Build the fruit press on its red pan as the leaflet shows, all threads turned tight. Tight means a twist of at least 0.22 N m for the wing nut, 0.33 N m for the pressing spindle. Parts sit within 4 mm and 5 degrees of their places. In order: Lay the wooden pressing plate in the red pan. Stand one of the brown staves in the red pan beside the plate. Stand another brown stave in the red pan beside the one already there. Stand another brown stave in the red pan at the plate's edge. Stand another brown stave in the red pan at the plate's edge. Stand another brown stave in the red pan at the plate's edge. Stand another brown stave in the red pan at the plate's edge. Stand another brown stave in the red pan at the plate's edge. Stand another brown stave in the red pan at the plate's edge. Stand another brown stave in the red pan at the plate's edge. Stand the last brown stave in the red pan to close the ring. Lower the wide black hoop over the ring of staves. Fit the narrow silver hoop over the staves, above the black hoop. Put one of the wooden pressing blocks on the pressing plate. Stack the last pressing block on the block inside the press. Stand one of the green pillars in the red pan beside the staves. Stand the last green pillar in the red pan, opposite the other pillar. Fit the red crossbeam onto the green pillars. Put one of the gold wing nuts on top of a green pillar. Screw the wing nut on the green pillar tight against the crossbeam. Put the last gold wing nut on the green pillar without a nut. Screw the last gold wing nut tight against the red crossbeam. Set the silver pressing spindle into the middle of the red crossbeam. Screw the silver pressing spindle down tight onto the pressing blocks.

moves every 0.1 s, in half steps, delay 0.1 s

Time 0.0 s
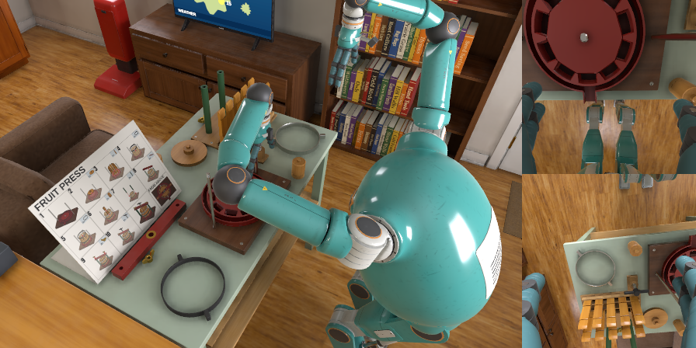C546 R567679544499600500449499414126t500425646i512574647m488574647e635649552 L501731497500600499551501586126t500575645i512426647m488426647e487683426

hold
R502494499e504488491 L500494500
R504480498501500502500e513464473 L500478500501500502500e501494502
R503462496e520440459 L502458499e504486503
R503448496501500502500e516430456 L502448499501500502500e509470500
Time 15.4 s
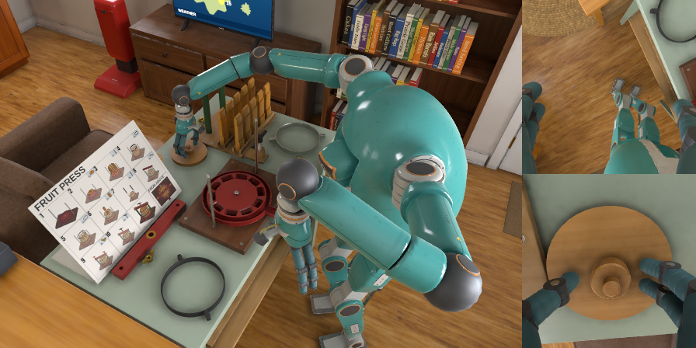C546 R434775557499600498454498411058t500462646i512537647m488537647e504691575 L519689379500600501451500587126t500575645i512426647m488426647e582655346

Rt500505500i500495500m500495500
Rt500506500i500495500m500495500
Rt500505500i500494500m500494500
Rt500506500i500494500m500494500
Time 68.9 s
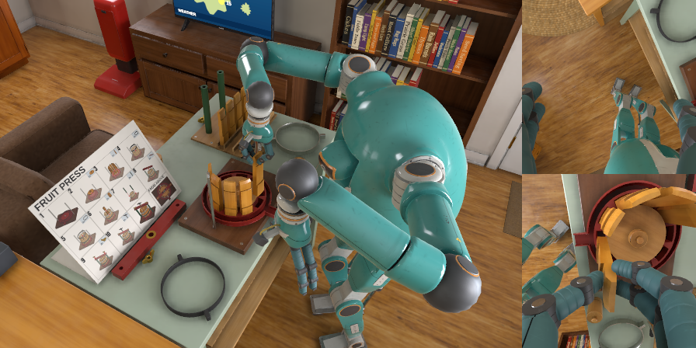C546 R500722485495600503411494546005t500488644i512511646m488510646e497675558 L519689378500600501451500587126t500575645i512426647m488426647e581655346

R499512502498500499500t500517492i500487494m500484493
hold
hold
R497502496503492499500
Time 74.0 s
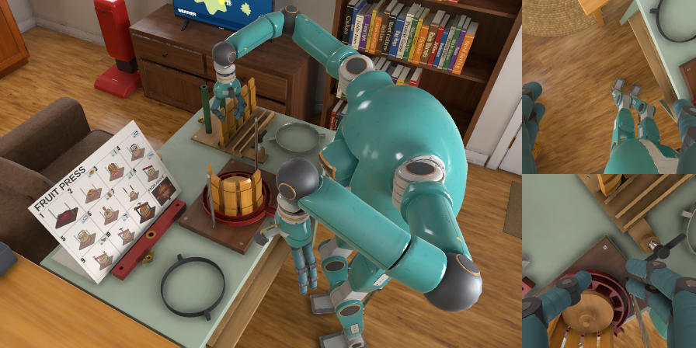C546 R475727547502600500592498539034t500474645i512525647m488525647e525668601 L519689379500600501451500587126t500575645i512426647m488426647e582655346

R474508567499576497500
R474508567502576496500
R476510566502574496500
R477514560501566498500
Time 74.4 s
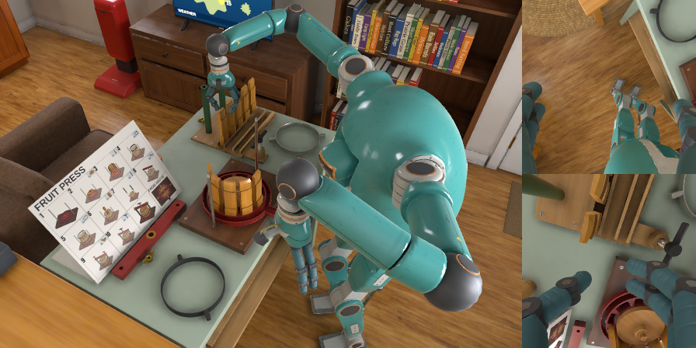C546 R469729562504600498598495482034t500474645i512525647m488525647e530668604 L519689379500600501451500587126t500575645i512426647m488426647e582655346

R483518549501546498500
R488520534501524498500
R493510514502508501500
R499502502502502501500
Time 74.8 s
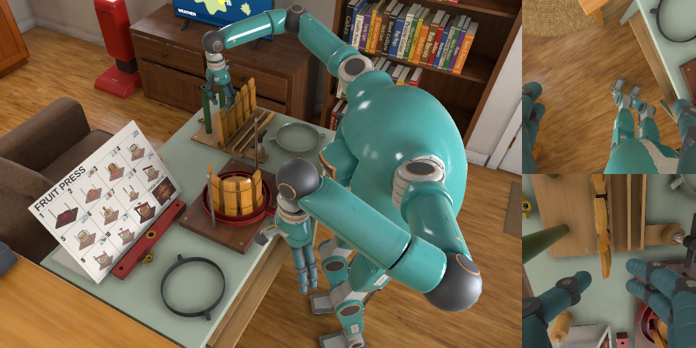C546 R466733572505600497588494454034t500474645i512525647m488525647e531669605 L519689379500600501451500587126t500575645i512426647m488426647e582655346

R501500498
hold
R500506500t500504500i500495500m500494500
R500518500500498500500
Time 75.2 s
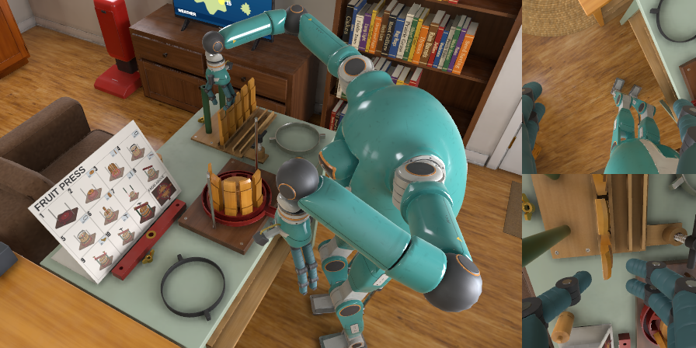C546 R466733572505600498588495453033t500474645i512525647m488525647e531669605 L519689379500600501451500587126t500575645i512426647m488426647e582655346

R500530500t500504500i500495500m500494500
R500534500t500504500i500495500m500494500
R500536500t500504500i500495500m500494500
R500536500t500504500i500495500m500494500
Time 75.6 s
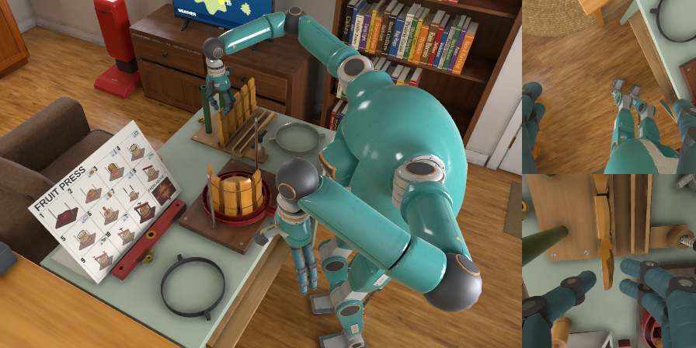C546 R466739571505600498589495454021t500479645i512518647m488517647e530671605 L519689379500600501451500587126t500575645i512426647m488426647e582655346

R500528500t500504501i500495500m500494500
R500514500t500504501i500495500m500494500
Rt500505500i500495500m500494500
Rt500506500i500494500m500494500
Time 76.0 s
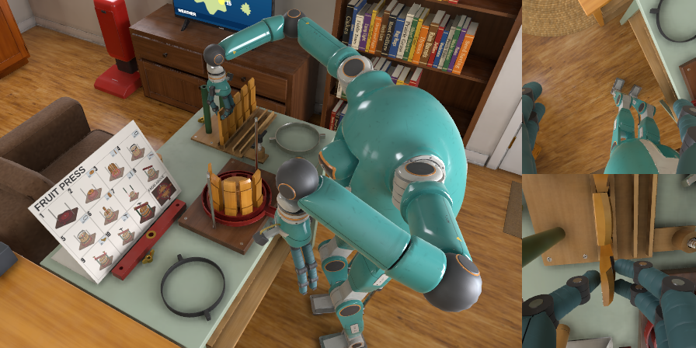C546 R466744572505600498589495454010t500484646i512513647m488510647e530673605 L519689379500600501451500587126t500575645i512426647m488426647e582655346

Rt500501499i500494499m500499499
Rt500509496i500494497m500492496
Rt500520490i500487493m500484492
Rt500529484i500481490m500478489
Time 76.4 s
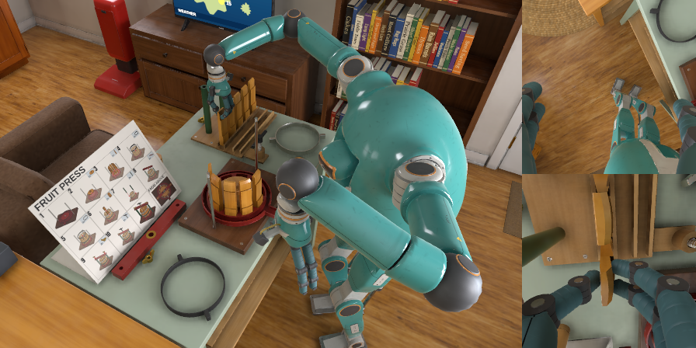C546 R466744571505600498589495454006t500485646i512510647m488509647e530673605 L519689379500600501451500587126t500575645i512426647m488426647e582655346

Ri500480490m500478488
R500490500
R500470500m500477488
R500454496500490500500
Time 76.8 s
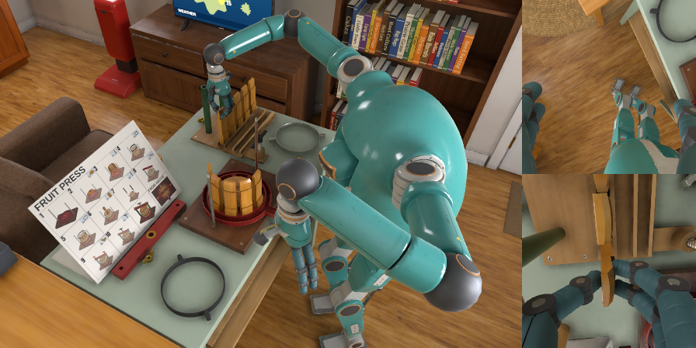C546 R466743572505600498589495454005t500487645i512509646m488508647e530673605 L519689379500600500451500587126t500575645i512426647m488426647e582655346

R502452483499466502500
R501462467498446504500
R501474453498434504500
R498484445499428502500
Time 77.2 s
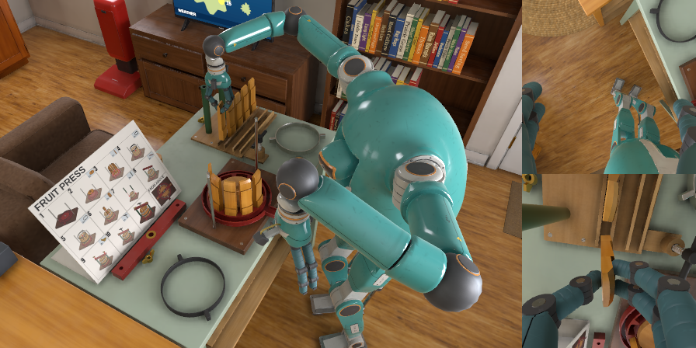C546 R466734567503600498598496482004t500487645i512509646m488508647e530671605 L519689379500600500451500587126t500575645i512426647m488426647e582655346

R498488441499426502500e476498481
R500488442498426504500
R501488443498426504500
R500490440498426504500
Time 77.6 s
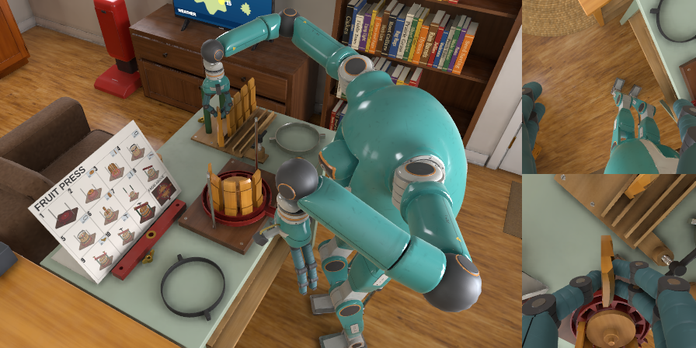C546 R465731556503600499595498530004t500487645i512509646m488508647e525671601 L519689379500600500451500587126t500575645i512426647m488426647e581655346

R500490442500426504500
R500490442501426503500
R500490442501428503500
R500490442501428503500
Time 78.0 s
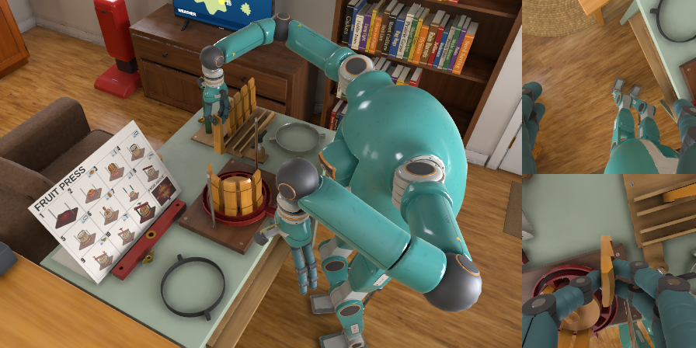C546 R465729541501600500559500581004t500487645i512509646m488508647e519672596 L519689379500600500451500587126t500575645i512426647m488426647e581655346

R500490442501426503500
R500490442501426503500e470498465
R500490442502428501500e471496464
R500490440502426501500
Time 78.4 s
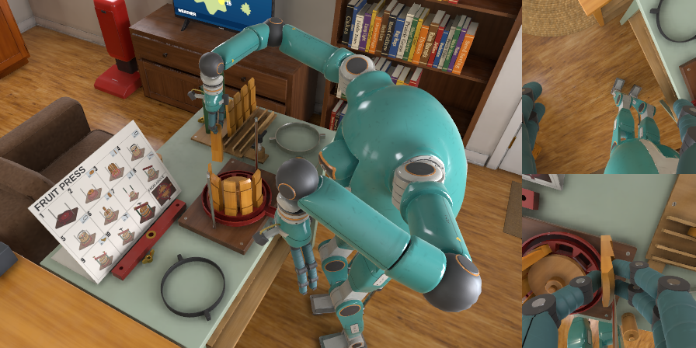C546 R465726528499600501507499600004t500487645i512509646m488508647e512673589 L519689379500600500451500587126t500575645i512426647m488426647e581655346

R500488442501426503500
R500490442502428501500
R500490442502428501500
R500492442504426502500
